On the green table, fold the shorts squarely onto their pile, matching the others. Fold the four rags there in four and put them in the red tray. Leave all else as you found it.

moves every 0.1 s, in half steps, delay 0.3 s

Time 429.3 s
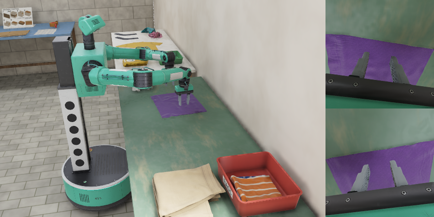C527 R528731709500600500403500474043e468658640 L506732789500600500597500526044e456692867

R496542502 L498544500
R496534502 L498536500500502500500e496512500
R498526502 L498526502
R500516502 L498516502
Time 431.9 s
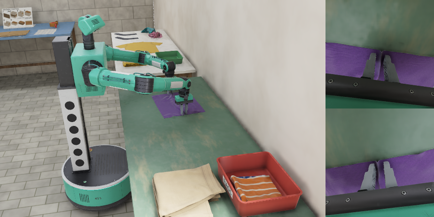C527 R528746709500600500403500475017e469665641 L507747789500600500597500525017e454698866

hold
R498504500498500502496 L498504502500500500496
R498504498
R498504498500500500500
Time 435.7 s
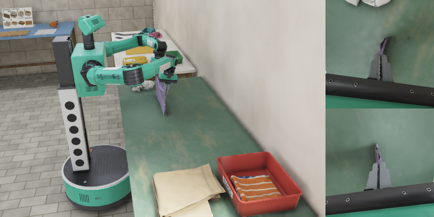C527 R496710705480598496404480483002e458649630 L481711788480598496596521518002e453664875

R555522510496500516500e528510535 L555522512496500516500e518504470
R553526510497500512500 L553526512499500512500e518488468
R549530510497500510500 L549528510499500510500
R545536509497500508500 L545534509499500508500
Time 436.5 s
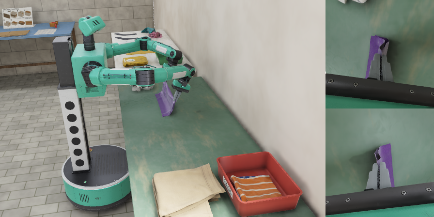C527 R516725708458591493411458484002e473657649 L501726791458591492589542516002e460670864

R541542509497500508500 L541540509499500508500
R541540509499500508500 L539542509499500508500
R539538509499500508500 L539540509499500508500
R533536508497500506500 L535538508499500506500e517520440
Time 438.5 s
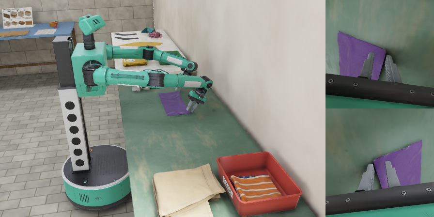C527 R538742712453588491413453484024e483670674 L523744795453588492586548516024e466680844

R517470506502500480500 L516470504505500478500
R509470505504496486500 L504470500502504484500
R504476504503492492504 L492476497499510488504
R499480506505486495500 L482478496499514488500
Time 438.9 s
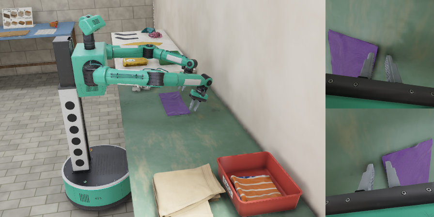C527 R543739713466594494407466483024e483666671 L528740796467594494593534517024e466676847

R499474510507480495505 L477470493498520486507e493474529
R498466514509474493500 L471462487496524483500
R498466516509472491504 L468462482496528479504
R498474520511470491500 L466470480498530480500
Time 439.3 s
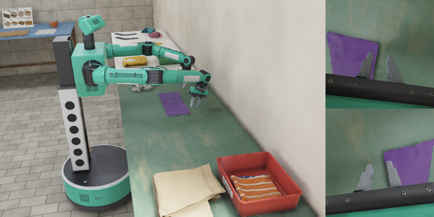C527 R544735714471596495408471476033e482664668 L526736795474597496596526509033e464672853

R495486522511468493503 L464484480498532482504
R493494523511468495500e502496504 L463494476499534488500
R493498525512466497504 L461498473501536492503
R491498527512464499500 L459498469501538494500
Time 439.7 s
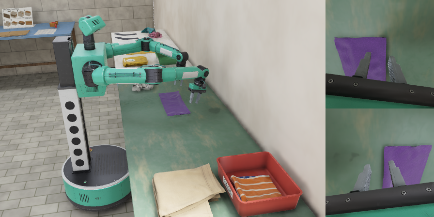C527 R544729718479598496415480452040e481661666 L519729791489599499598511485041e461667860

R489500529512464501503 L460500467503538494504
R488496533512466501500 L460498463503536494500
R488498533514466500504 L458498461503536494503
R486498535514464500500 L460498459501536494500
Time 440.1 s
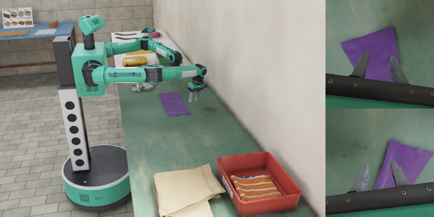C527 R543729723480598499427485433047e481661667 L512729786494600501593506463048e461666861

R486498535512464499503 L464498460501536492504e508492479
R485498539512464499500 L469498458501536492500
R485500539512466501503 L473498457501536494503
R483500538510466501500 L479500457503536494500
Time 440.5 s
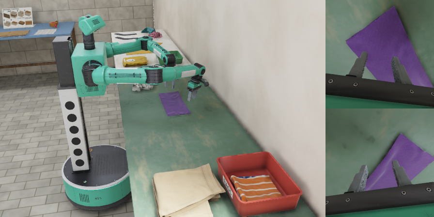C527 R541729730480598504447492415054e482663668 L504729777500600504580502440055e462665858

R483500538506464501503 L483502456503538494503
R479502540504462502500 L487504454503538494500
R477504542502464502503 L490508450502536496500
R473510541500464502500 L492514447502536496500
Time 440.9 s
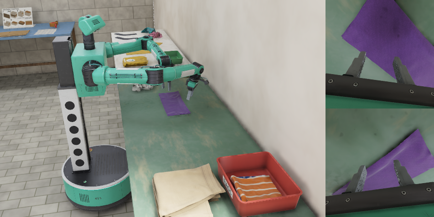C527 R538729738478597506470499404060e483664672 L499729768506600504561500421061e464664852

R471512541500464502500 L494518445500536496504e514510451
R471512539500466504500 L498518447500534496500e511508455
R476510535500472502503 L501514456501528494500e509506461
R481508526500480502500 L500512468500520496500
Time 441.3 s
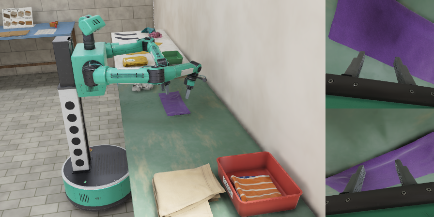C527 R533731746476597500497500400063e484665679 L498732757510599504537500407065e467665843

R486504516500486500500 L501506478500514498500
R493500509500492500500 L499502488
hold
R498498502
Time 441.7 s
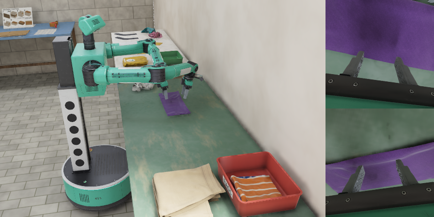C527 R529734753474597496516500401066e485667683 L498735749513599503520500402065e468666837

hold
hold
hold
R494502499 L498502502
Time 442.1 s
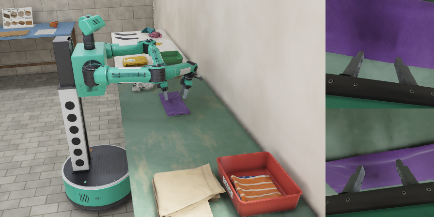C527 R529734754475597495518500402066e485667684 L498736748513599502518500402065e468666836

R490508499 L498508502
R486516498 L498516502
R484520498 L498522502
R484528498 L498528502
R486532498 L498532500
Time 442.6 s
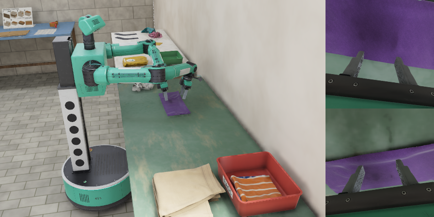C527 R527736753475597495518500402066e485668683 L498738748513599502518500402065e468667836

R490532501 L498530500
R496526502 L498526502
R498520500 L498520502
R498514500 L498514502
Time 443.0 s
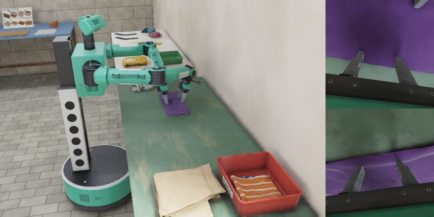C527 R525742753474597495518500402066e485671682 L498744748513599502518500402065e469671836

L498506500
hold
hold
R498504500500500500490 L498504500500502500492
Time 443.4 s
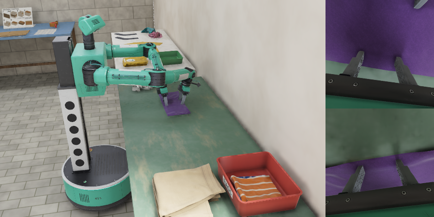C527 R525745753475597496518500402066e485672682 L498747748514599502518500402065e469673836

R498504500500500500490
hold
hold
R498504500498500500494 L498504502500500500493
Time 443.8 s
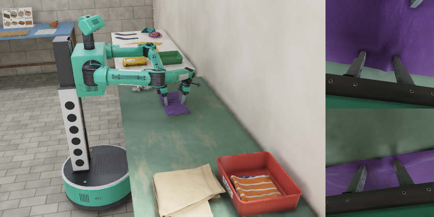C527 R525745753475597496518501402056e485672682 L498747748514599502517500401057e469673836

hold
hold
hold
R498504500500500500492 L498506502502500500492
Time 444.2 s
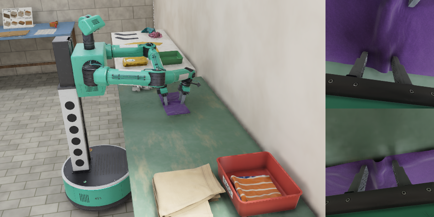C527 R525745753475597496518500402050e485672682 L498747748514599502517499401050e469673836

hold
hold
hold
R498504500498500500492 L498506502500500500493
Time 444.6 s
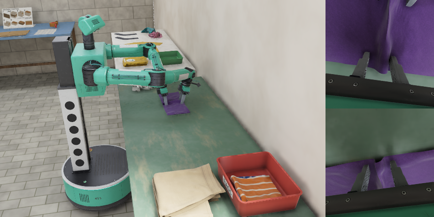C527 R525745753475597496518501402043e485672682 L498747748514599502517500401042e469673835

hold
R500504500
hold
R498504500500500500493 L496506502500500500492
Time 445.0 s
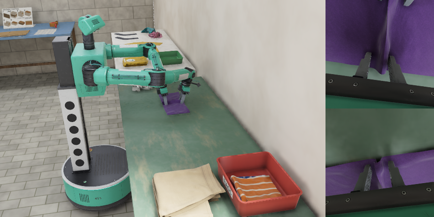C527 R525745753475597496518500402035e485672682 L498747748514599502517500401036e469673836

hold
R498504498
hold
R498504500498500500492 L496506502500500502493
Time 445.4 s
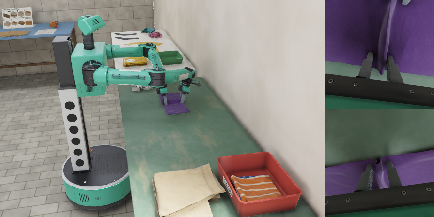C527 R525745753475597496518500402028e485672682 L498747748514599502517499401028e469673836

hold
hold
hold
R498504500500500502493 L498506500502500500492
hold
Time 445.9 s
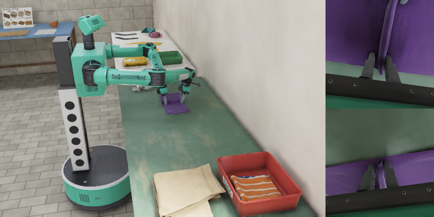C527 R525745753475597495518500402020e485672682 L498747748514599502517499401021e469673836

R500504498500500500500 L496506502
hold
R500504500500500500495 L498506502500500500494
hold
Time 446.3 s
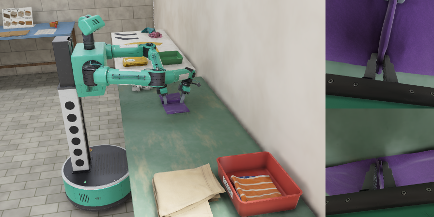C527 R525745753474597496518500402013e485673683 L498747748514599502517500401014e469673835

hold
hold
L496506502
hold
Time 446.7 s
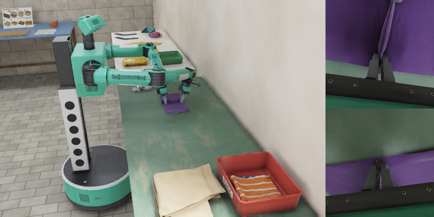C527 R525745753474597496518501402007e485673683 L497747748514599502517500402007e469673836

R498498500 L500498500500500500505
hold
L498500502500500500503
L496500502
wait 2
R500500502500500500503 L498500500500500500497
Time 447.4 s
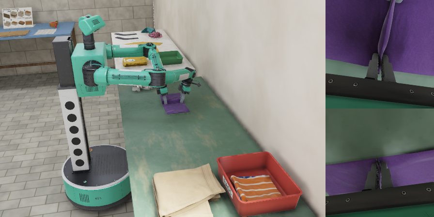C527 R525745753474597496518500402007e485672682 L498747748514599502517500402008e469673836

R500500502500500500495 L496502500
R500502502500500500495
R500502500500500500495
L496502502
R500502500 L496502502500500500490
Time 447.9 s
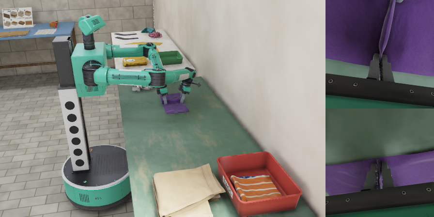C527 R526745753474596496518500402004e485673683 L498747748514599502517500402004e469673835

hold
R500502500500500498490
hold
hold
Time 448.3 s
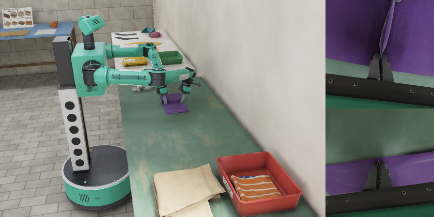C527 R526745753474596496518501402004e485673683 L498747748515599502518500402004e469673836

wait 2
R500490500 L496490500
R500474500 L496476500
R498452500 L496454500
R498434500 L496434502
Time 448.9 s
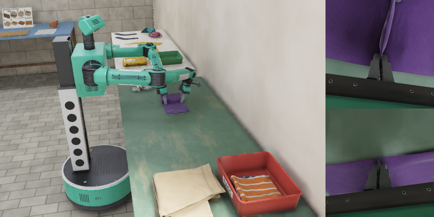C527 R526745753474597496518501402004e485672683 L498747748515599502518500402004e469673836

R498418502500504500500 L496416502500504500500e497454508
R500406500500508500500 L498408502500506502500
R506400497500514500500e496452498 L503402506500514502500
R511394495500522500500 L507398513500522500500
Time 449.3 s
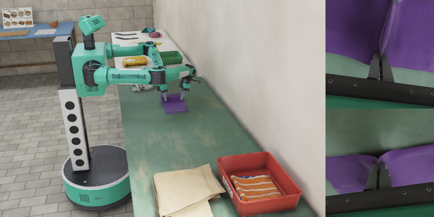C527 R526735753474597496518501402004e485667681 L497736748515599502517500401004e468666837

R513398493500526500500 L508402517500526500500
R515408492500526500500 L510410521500526500500
R517422490500528498500 L516424522500528500500
R515436492500532498500 L515440524500530500500
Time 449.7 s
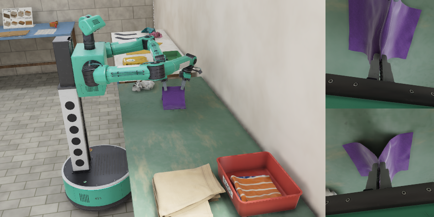C527 R527715752474596499506501400004e484657680 L499716749515599500505500400004e467655840

R513446493500536500500 L515450524500534502500
R513454495500536500500 L517456526500536502500
R513460493498536498500 L521462529500536500500
R513462493500538498500 L523466529500536500500
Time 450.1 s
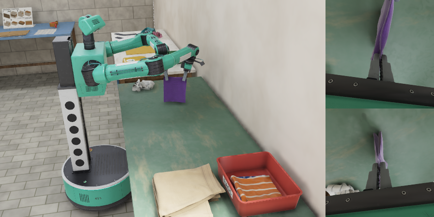C527 R530700751474596505485501401004e482651678 L503701754515599497485500401004e465651845

R511464495500538500500 L525468529500536500500
R511468495500538500500 L527470531502536500500e494494513
R510472497500536500500 L527472531502536500500e495494511
R512472499500536498500 L529472532500536500500e497500510
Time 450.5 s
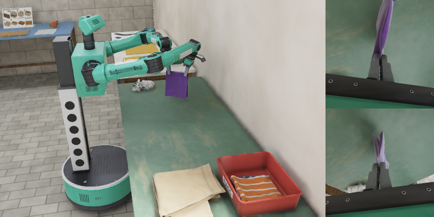C527 R533692749476596511460501408003e481647676 L507693759513599493459499409004e463650849

R512472499500536498500 L531472530500536500500e497502508
R514472500500536498500 L531474530502536498500
R514472502502536496500 L533474528503536494500
R516472504503536492500 L535474528505534493500
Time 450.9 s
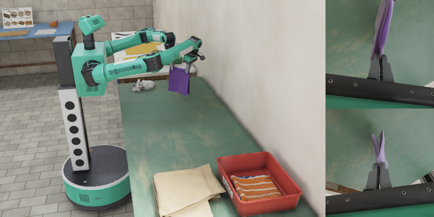C527 R536686749480596517437501422003e480644675 L514688765511599490437499422004e462649851

R516474504503536490500 L537474528505534493500
R515476506503534490500 L539476529505534493500
R515476508503534490500 L543476529505534491500
R517476510503536490500 L545478529507534491500
